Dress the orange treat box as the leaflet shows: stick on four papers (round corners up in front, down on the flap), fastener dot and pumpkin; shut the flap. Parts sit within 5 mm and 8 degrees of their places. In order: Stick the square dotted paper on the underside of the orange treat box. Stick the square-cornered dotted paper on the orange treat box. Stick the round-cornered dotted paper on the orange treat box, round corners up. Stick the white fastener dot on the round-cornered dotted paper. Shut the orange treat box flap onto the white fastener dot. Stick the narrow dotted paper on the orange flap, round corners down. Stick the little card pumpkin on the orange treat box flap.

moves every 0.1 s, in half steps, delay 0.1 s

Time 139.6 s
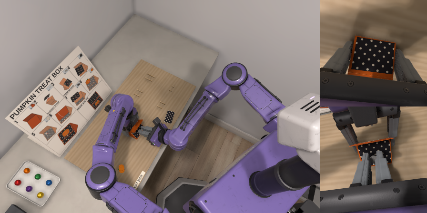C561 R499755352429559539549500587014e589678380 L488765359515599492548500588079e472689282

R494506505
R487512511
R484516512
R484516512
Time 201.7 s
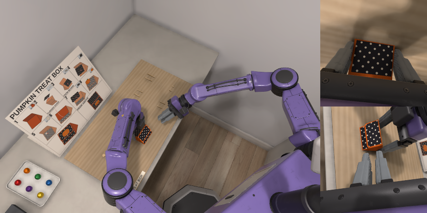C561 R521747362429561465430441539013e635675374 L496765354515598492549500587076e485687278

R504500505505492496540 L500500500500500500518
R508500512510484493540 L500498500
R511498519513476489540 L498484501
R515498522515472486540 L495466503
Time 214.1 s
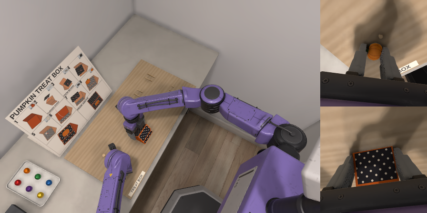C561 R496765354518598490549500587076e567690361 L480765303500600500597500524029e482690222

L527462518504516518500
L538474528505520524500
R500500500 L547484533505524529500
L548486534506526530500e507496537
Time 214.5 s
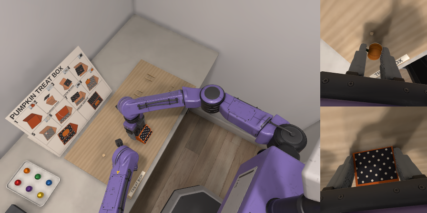C561 R496765354518598490549500587076e567690361 L484758306490599503598509515029e481687223

L549488536507528532500e509500536
L549488536507528532500e510500539
L548486534507526532500e512496543
L549486536506526530500e514494547
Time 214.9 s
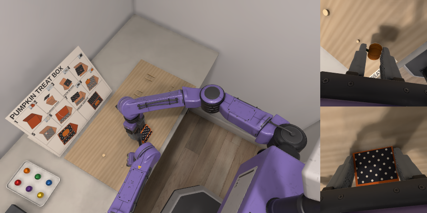C561 R496765354518598490549500587076e567690361 L493756313471595510596529499029e483686230

L549486536506526530500e517496548
L550488538506526530500e521498552
L546486549507526532500e525498557
L541488560507526532500e530498561
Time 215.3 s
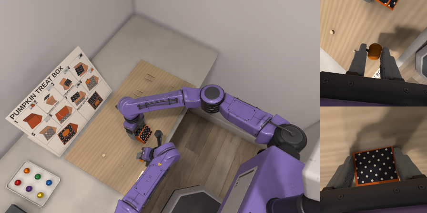C561 R496765354518598490549500587076e567690361 L502753320455587520586548485029e486686239

L534488575506526530500e540504567
L529490586506528530500e543506566
L521496588507526528500e546508562
L513504581508522525500e540506550
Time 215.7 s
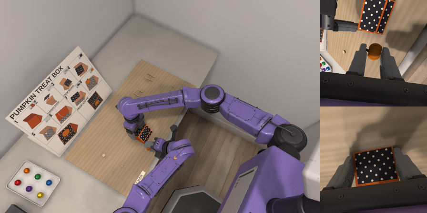C561 R496765354518598490549500587076e567689361 L509751334442575531571565473029e493686252

L499512563506516517500e529508533
L487520542e520514519
L485516520501504502500
L492508506500502500500
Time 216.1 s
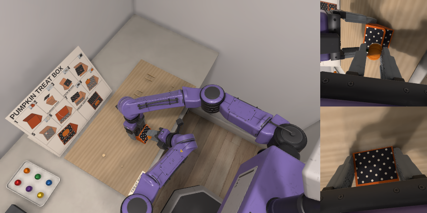C561 R496765354518598490549500587076e567690361 L510753346437567540559574468029e499688259

hold
hold
hold
L495506503500498500500
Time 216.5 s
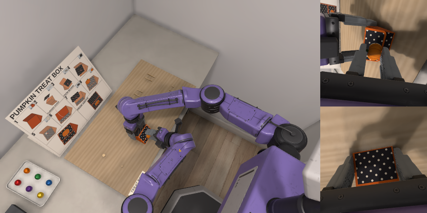C561 R496765354518598490549500587076e567689361 L509754347437567541558575468029e500688259

L487512506
L486516507502498499500
L486514507
L487512506502498499500
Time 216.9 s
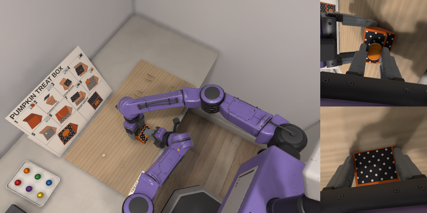C561 R496765354518598490549500587076e567689361 L507756348437566540559575469029e500689260

L487510506
L491510504
L493508504
L495506503
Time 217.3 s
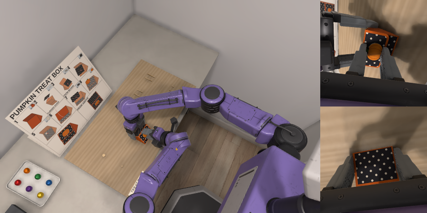C561 R496765354518598490549500587076e567689361 L505758349437566540559575470029e501689260

L492506502
L492508502
L490508503
hold
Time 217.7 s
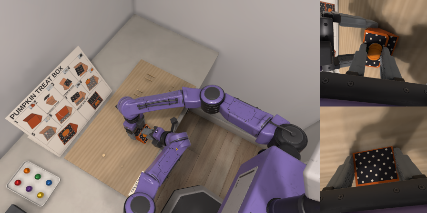C561 R496765354518598490549500587076e567690360 L505758350436566540559575470029e501689260

L490508503497498499500
L490508503496494500500e506510504
L492508502494494501500e511512508
L492508502496496500500
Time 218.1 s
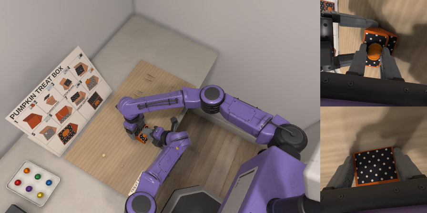C561 R496765354518598490549500587076e567690360 L504758350435566538559575470029e502690261

hold
hold
L496502500
L499500498499498498510
L499498498499498498508
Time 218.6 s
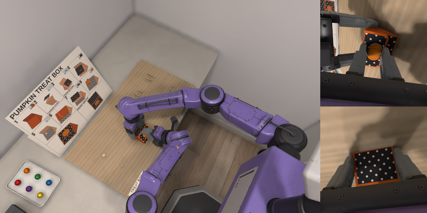C561 R496765354518598490549500587076e567690361 L505758350434566536559575470029e503690262

hold
hold
hold
hold
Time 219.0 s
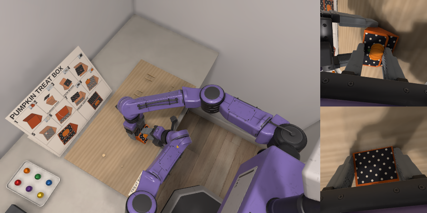C561 R496765354518598490549500587076e567690361 L505758349435567536560574470037e502690262

hold
hold
L498498501503500505500
L498496501505500511500
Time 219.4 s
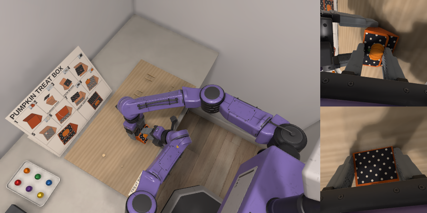C561 R496765354518598490549500587076e567690361 L504758349435567536560574470037e502690262

L500496500508500516500
L500494500508500516500
L500496500505500511500
hold
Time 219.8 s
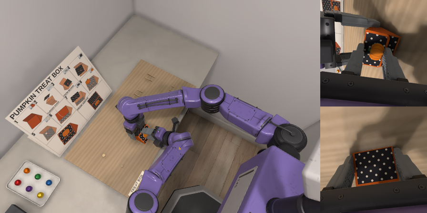C561 R496765354518598490549500587076e567689361 L504757349429560538553580473038e504690263

hold
hold
L498498501500500500494
hold
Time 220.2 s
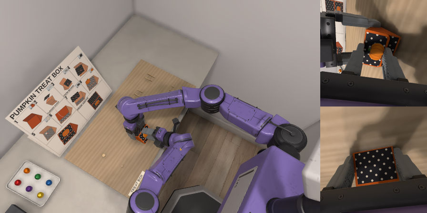C561 R496765354518598490549500587076e567689361 L505757349428558539552581473036e504690263

hold
hold
L498498501501498502494
L500500500e502510499
L500502500501500502494
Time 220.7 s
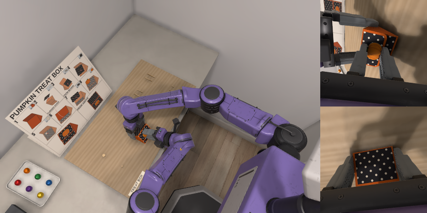C561 R496764354518598490549500587076e567689360 L505758349429559538552581473028e504690263

L500504500
L500504500503500501495
L500504500
L500502500
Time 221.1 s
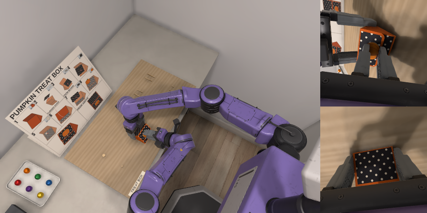C561 R496764354518598490549500587076e567690361 L506759349429558539552581473018e504692263

hold
hold
hold
L499502498
L501504497
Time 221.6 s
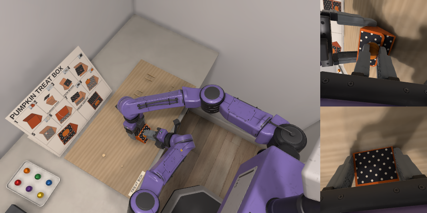C561 R496765354518598490549500587076e567690361 L506759349428558539552581474018e504692263

L503504496
hold
hold
hold
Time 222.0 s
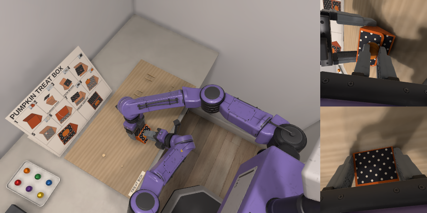C561 R496765354518598490549500587076e567690361 L506759348428558539551582474018e504692263

L500498500
L498496501
L496494502
hold
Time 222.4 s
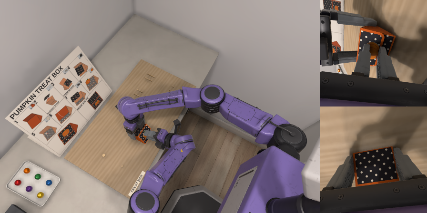C561 R496765354518598490549500587076e567690361 L506759349428558539552582474018e504692263

hold
L498498501
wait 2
L500500500
L502504499
L504504498
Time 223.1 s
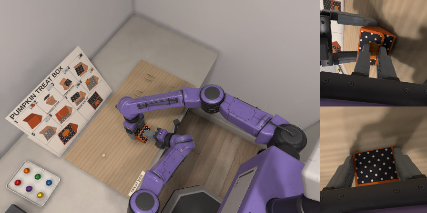C561 R496765354518598490549500587076e567690361 L506759349428558539552581474018e504692263

L504504498
hold
hold
hold
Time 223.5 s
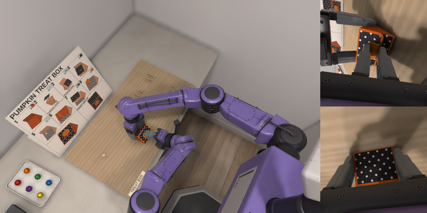C561 R496765354518598490549500587076e567690361 L506759348428558539552582474018e505692263

L500498500
L498498501500500500505
L496496502
L496496502500500500505
L496494502
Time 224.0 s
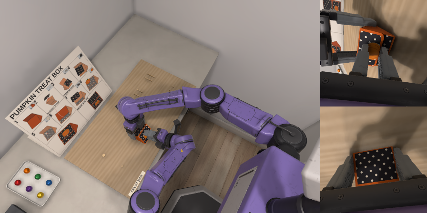C561 R496765354518598490549500587076e567690361 L506759349428558539552582474023e504692263

L498494501500500500505
L496492502
hold
L496498502496500495500
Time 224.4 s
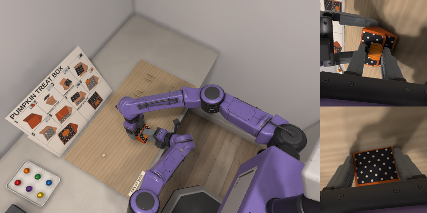C561 R496765354518598490549500587076e567690361 L505758349428558539552582474033e504691263

L496502502493500490500e495502494
L496502502493500486500
L497504499493500486500
L498502501496500491500
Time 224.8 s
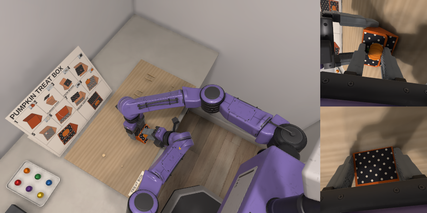C561 R496765354518598490549500587076e567690361 L505758349432563537556578471033e503691262

hold
L500500500
hold
L500500500500500500497
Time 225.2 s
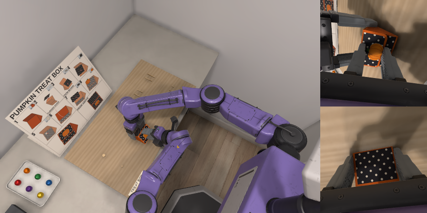C561 R496765354518598490549500587076e567690361 L505758349434566536559575470033e503690262

hold
L500500500500500500497
hold
hold
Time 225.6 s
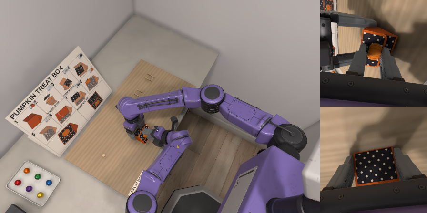C561 R496765354518598490549500587076e567690361 L505758349434567536559575469030e503690262

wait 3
L502498499500500500494
L503496496
L501494497
L498494501
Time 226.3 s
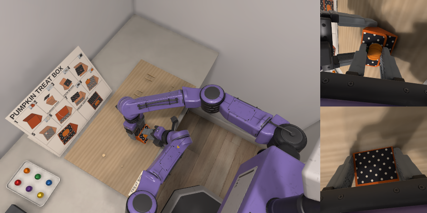C561 R496765354518598490549500587076e567690361 L505758349434567536559575469029e503690262

L495494503
L495496503
L495498503
L496502502
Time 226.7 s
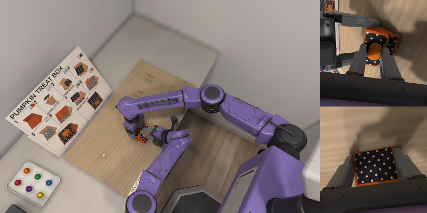C561 R496765354518598490549500587076e567690361 L504757349434566536559575469029e502689262

hold
L498502501500500500510
L500502500500500500504
hold
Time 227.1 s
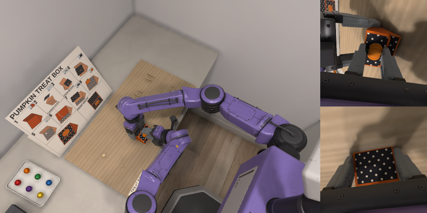C561 R496765354518598490549500587076e567690361 L504757350434567536559575469040e502689262

L500500500
hold
L500498500503500505500
L502498499506500513500
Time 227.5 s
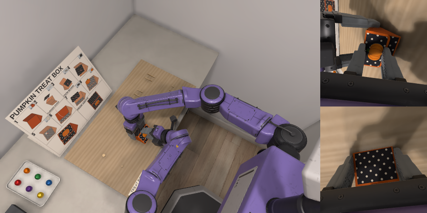C561 R496765354518598490549500587076e567690361 L504757350434567536559575469033e502689262

L502498499508500516500e509512505
L504498498509500514500
hold
L502498499502500504495
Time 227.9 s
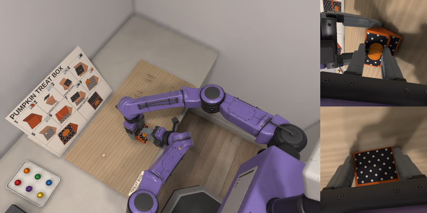C561 R496765354518598490549500587076e567690361 L504757349429559538553580473033e503691262

L500502500
L502502499501500502494
L502504499
L503504496500500500495
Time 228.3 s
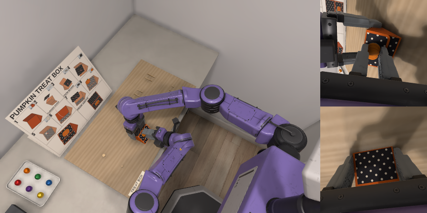C561 R496765354518598490549500587076e567690361 L504757349428558539551582474023e504691263

L503506496
L504506498
hold
L502504499
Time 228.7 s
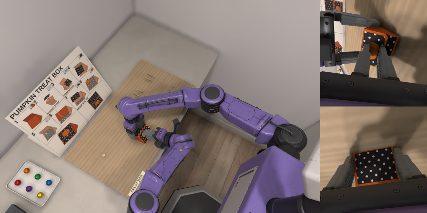C561 R496765354518598490549500587076e567690361 L505758349428558539551582474018e504691263

hold
hold
hold
L498500501498500496500
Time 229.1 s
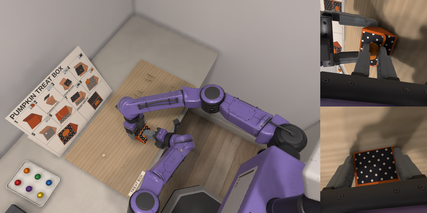C561 R496765354518598490549500587076e567690361 L505759349428558539551582474018e504692263

L498500501496500491500
L498500501495500489500
L498500501495500489500
L498502501494500492500
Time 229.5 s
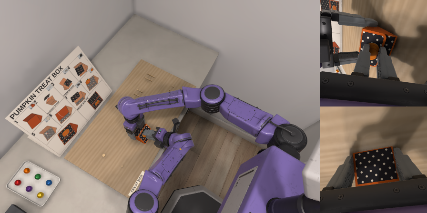C561 R496765354518598490549500587076e567690361 L505759349431562538555579472018e503691262

L496502502495498494500
L495504503
hold
L495504503500500500500
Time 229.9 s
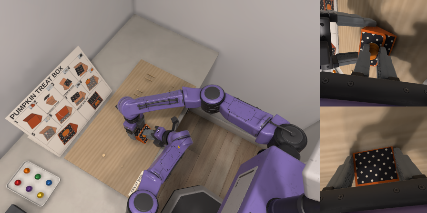C561 R496765354518598490549500587076e567690361 L505759349434566535559575470018e503690262

hold
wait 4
L497502499502500504500e502510499
L499500498504500509500
L501498497508500512500
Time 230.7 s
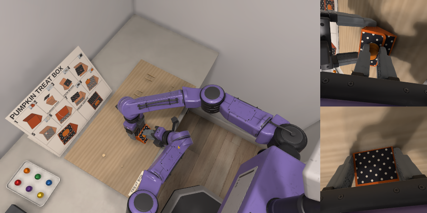C561 R496765354518598490549500587076e567690361 L505759349433565536557576470018e503690262

L502498499507500514500
L504500498505500511500
L504504498
hold
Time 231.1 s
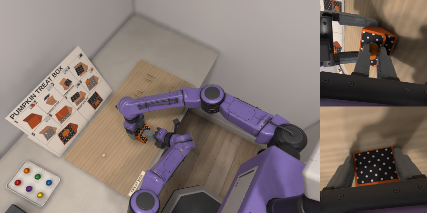C561 R496765354518598490549500587076e567689361 L505759349428558539551582474018e504692263

L502504499
hold
hold
R500500500500500500518 L507492496
L515482490500500500529
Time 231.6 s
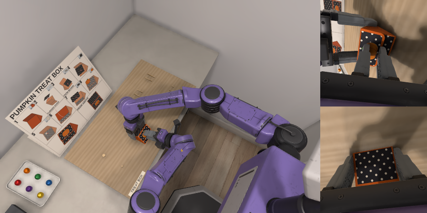C561 R496765354518598490549500587076e567689361 L506759349428557539551582474018e505692263

L523466480e486492489
R500496500 L529452468e480488485
R498484501 L533438457e475484481
R495466503 L533430453
